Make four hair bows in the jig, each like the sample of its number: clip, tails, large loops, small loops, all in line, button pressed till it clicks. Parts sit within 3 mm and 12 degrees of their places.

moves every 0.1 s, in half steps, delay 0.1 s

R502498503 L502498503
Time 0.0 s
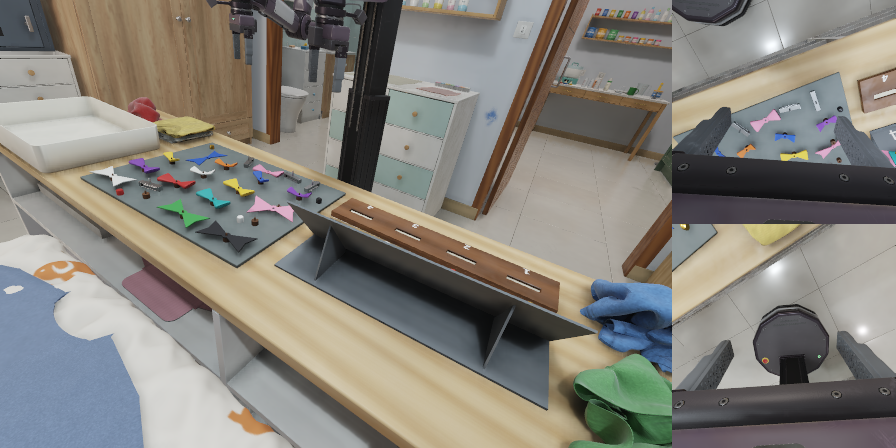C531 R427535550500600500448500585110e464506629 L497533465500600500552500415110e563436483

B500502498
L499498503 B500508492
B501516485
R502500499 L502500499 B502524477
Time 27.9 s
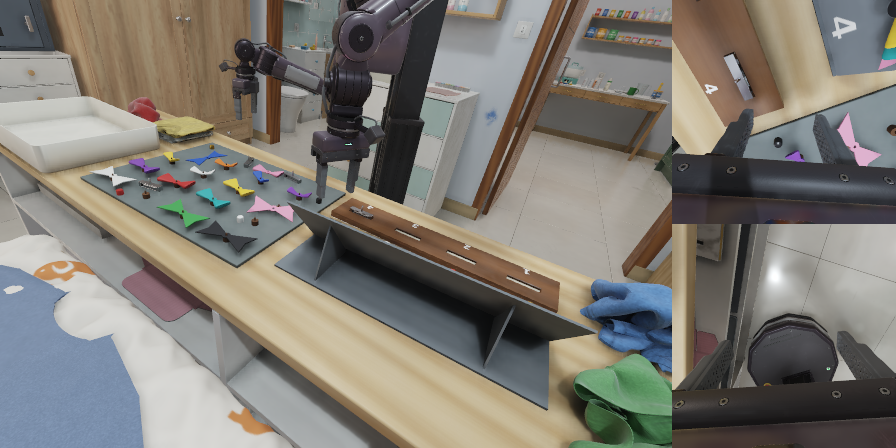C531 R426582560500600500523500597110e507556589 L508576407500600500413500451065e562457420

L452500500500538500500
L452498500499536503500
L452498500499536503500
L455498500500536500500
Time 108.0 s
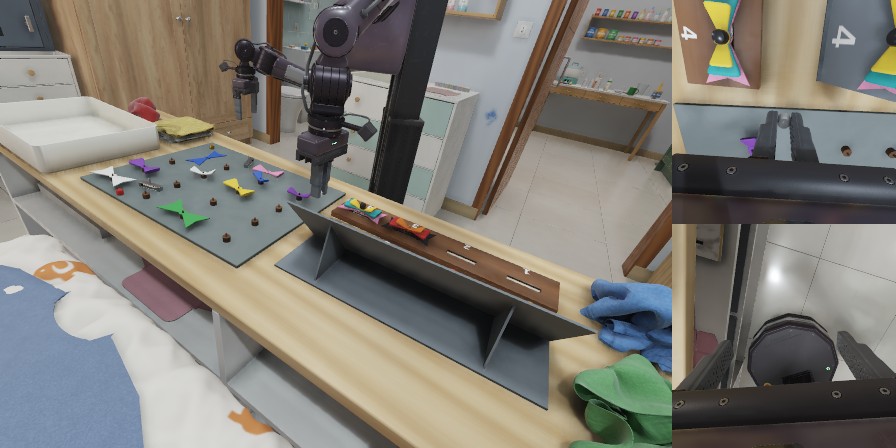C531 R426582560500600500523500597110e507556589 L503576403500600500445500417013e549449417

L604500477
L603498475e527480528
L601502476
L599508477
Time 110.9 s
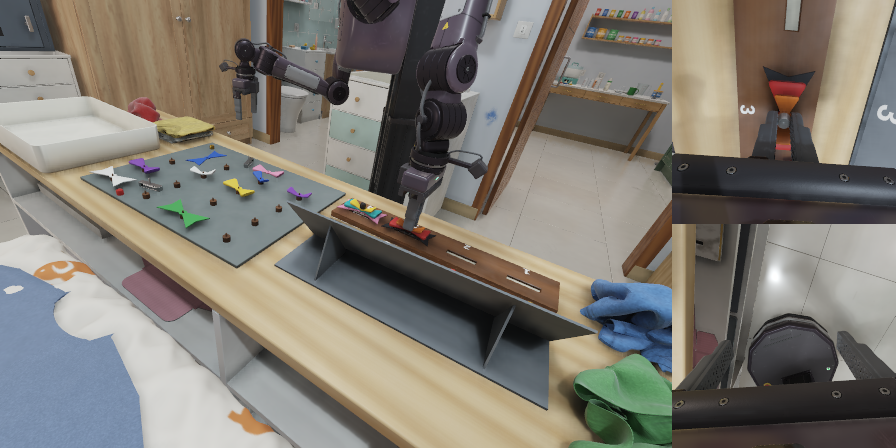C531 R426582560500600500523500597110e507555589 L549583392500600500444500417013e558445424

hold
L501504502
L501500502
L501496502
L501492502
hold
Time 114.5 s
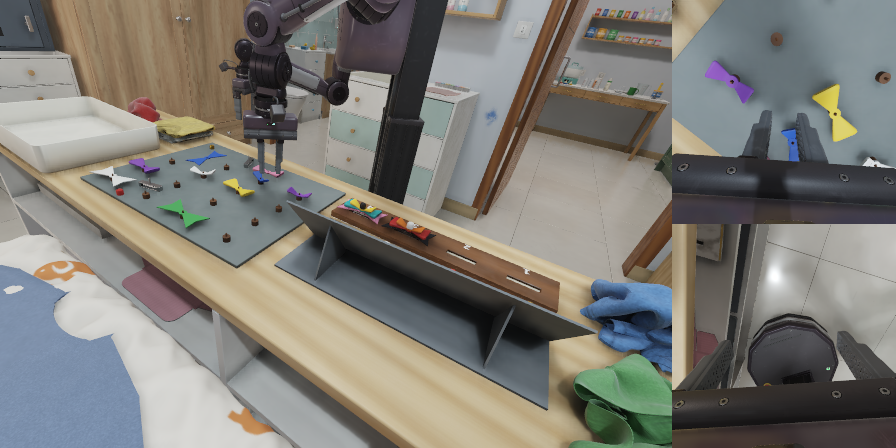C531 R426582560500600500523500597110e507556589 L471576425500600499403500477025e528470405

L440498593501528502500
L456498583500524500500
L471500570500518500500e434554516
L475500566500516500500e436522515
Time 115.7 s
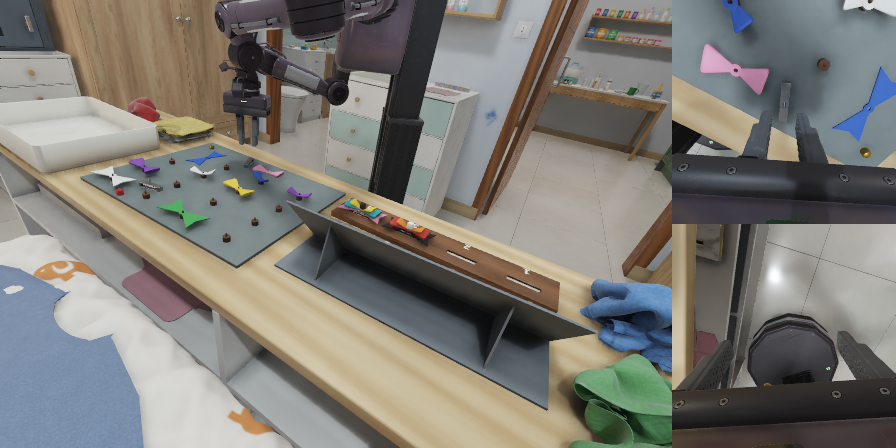C531 R426582560500600500523500597110e507556589 L449577467500600500400500509025e492494411

hold
L501506502
L502516503498502501500
L502532503e490500504
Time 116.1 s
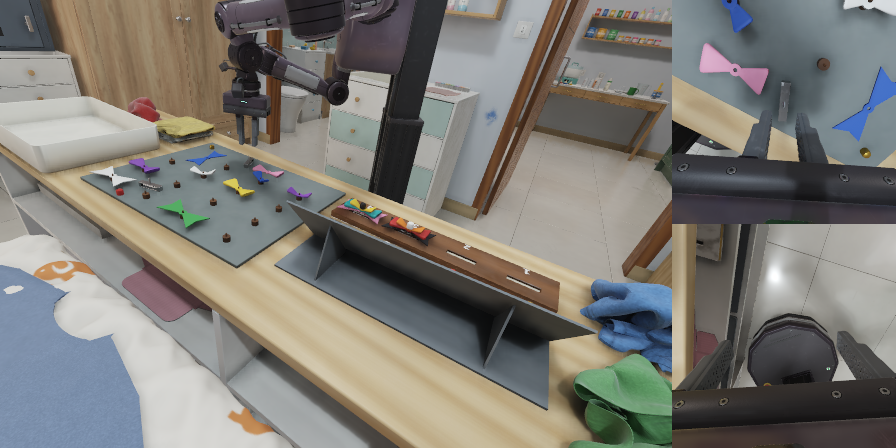C531 R426582560500600500523500597110e507556589 L449577467500600500400500509025e492494411

L502544503e488504508
L499542503e493510504
L501534502
L501522502
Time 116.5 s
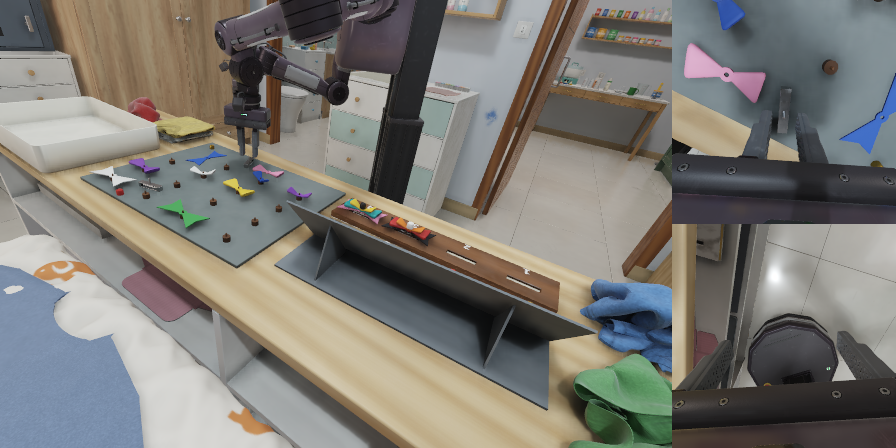C531 R426582560500600500523500597110e507556589 L449586468500600499400500510025e490495412

L504514502
L501506502
hold
hold
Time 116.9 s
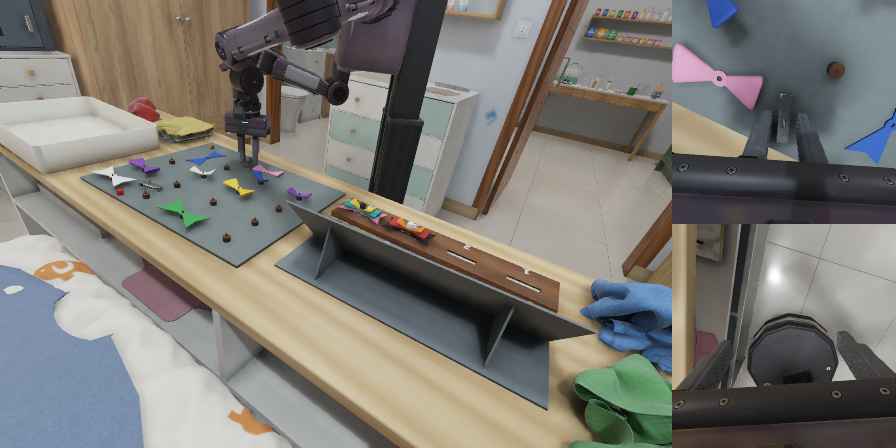C531 R426582560500600500523500597110e507556589 L449590468500600500400500510025e490497412

L503498501500500500483
hold
hold
hold
hold
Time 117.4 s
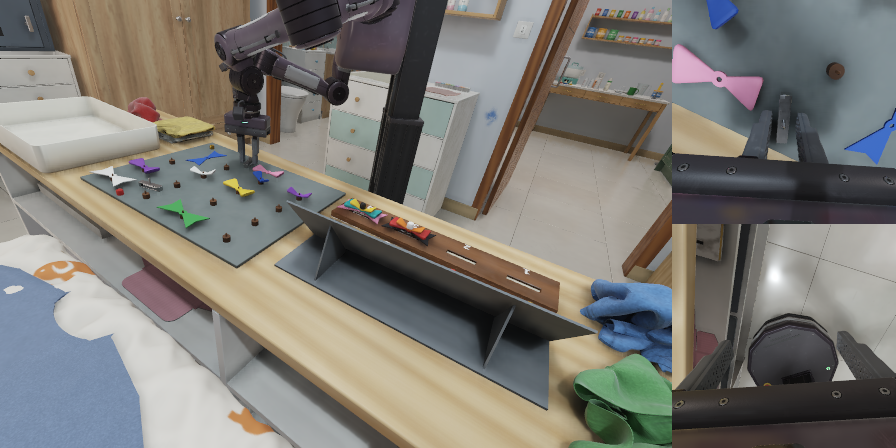C531 R426582560500600500523500597110e507556589 L449590468500600500400500510025e490497412

hold
hold
hold
hold
L501500502500500500490
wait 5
L501486502
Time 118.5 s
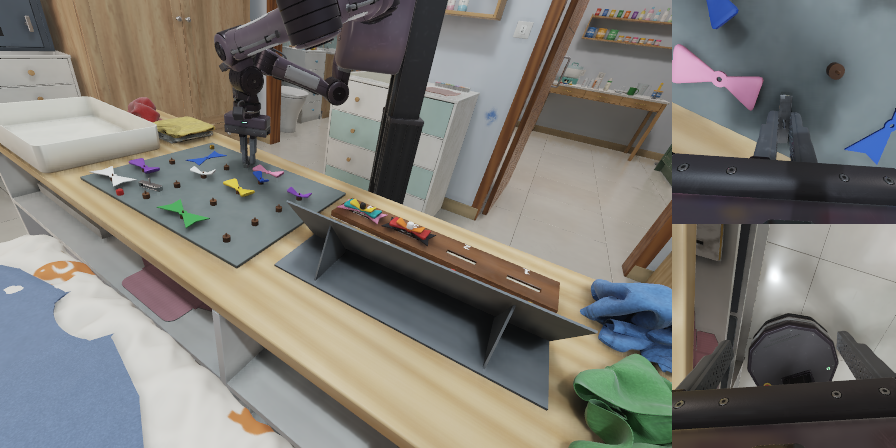C531 R426582560500600500523500597110e507556589 L449590468500600500400500510011e490497412

L501468502
L502440496e506474491
L506422484500496500500e516464488
L518446446500488500500e550464475
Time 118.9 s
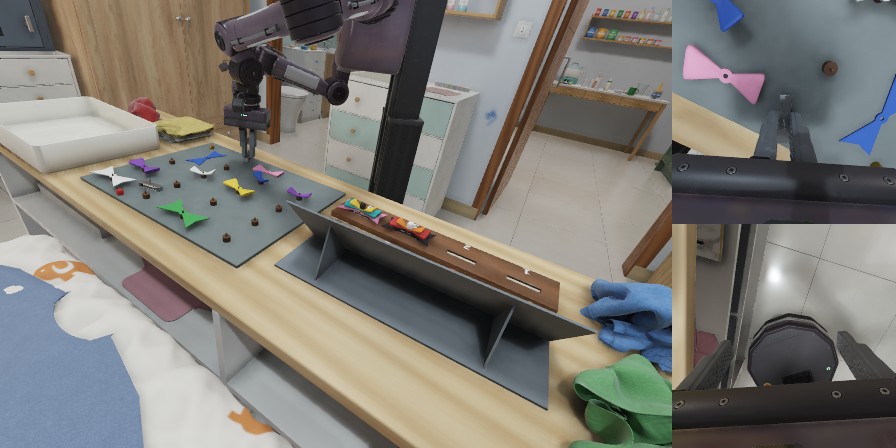C531 R426582560500600500523500597110e507556589 L449583467500600500400500510011e491494411

L529480411500480500500
L538496395500478500500
L543498397500478500500
L553500405500476500500
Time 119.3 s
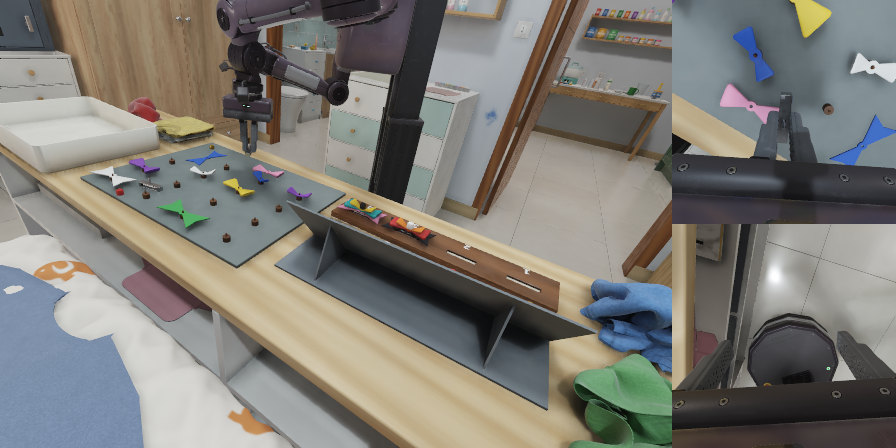C531 R426582560500600500523500597110e507556589 L454576450500600500400500497011e508487405

L561498409500476500500
L569498415497476499500
L577498420498476501500
L583498426500478500500
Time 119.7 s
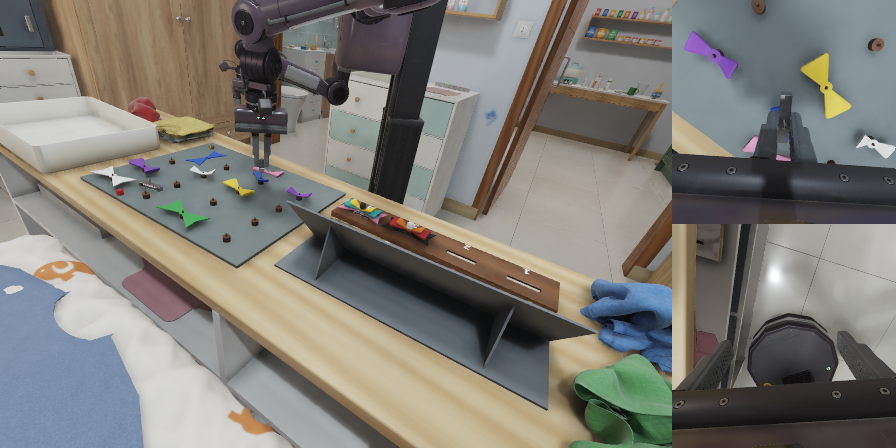C531 R426582560500600500523500597110e507556589 L467576430500600500402500479011e530479404

L587498432500478500500e591468527
L593498441500476500500e588470534
L598498449500476500500e582466540
L602498456500478500500e577466546
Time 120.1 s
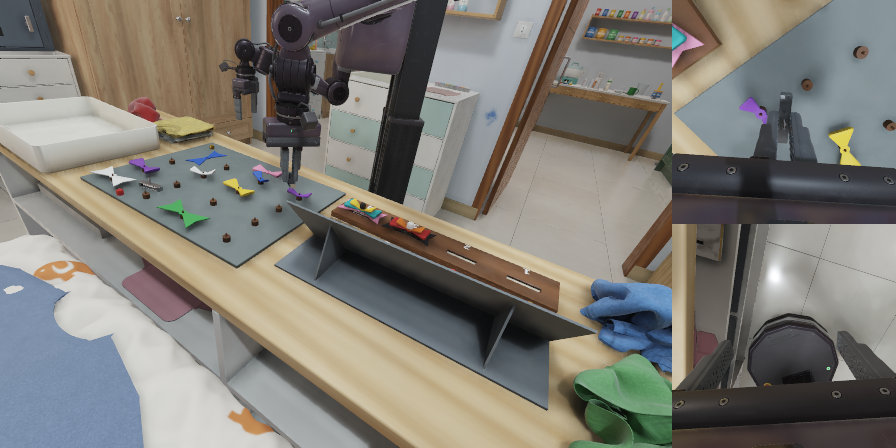C531 R426582560500600500523500597110e507556589 L486576414500600500408500462011e551471410

L605498459500478500500e573470551
L606498461500476500500e565472554
L606500461499476498500e557474552
L606498461499476498500e548478550
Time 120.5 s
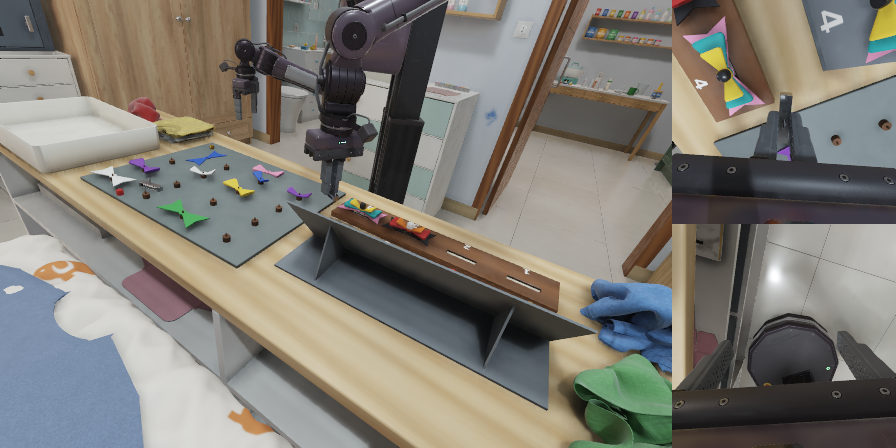C531 R426582560500600500523500597110e507556589 L508576405500600500416500446011e567464422

L604498462500478500500e530468543
L605500459500478500500e505446530
L604498458498476501500e485440517
L602498456498476501500e475446506
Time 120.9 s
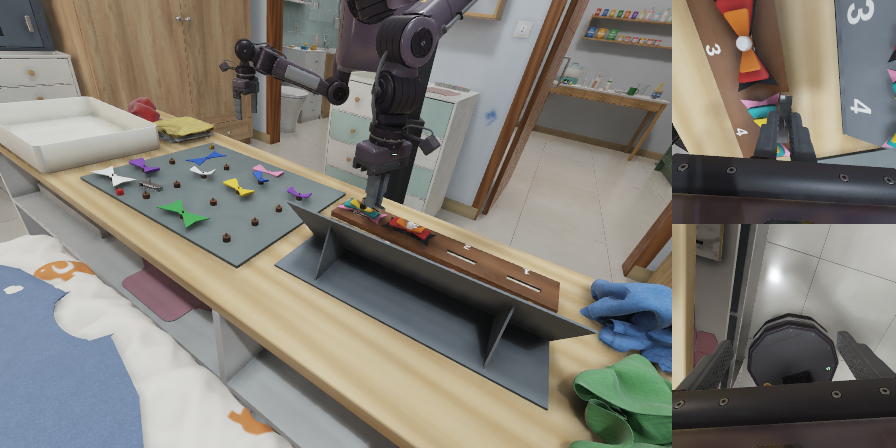C531 R426582560500600500523500597110e507556589 L531576396500600500426500432011e574456431

L601498454500478500500e468458494
L602498452500478500500e463470486
L600500453499480498500e465484479
L591500456497488499500e481500481
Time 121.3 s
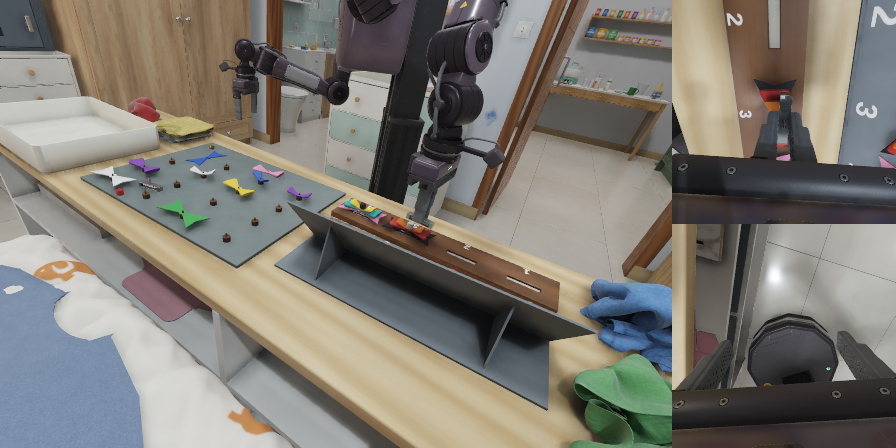C531 R426582560500600500523500597110e507556589 L554576385500600500440500420011e567446431

L578500462
L556500476500498500500
L534498486
L515498493
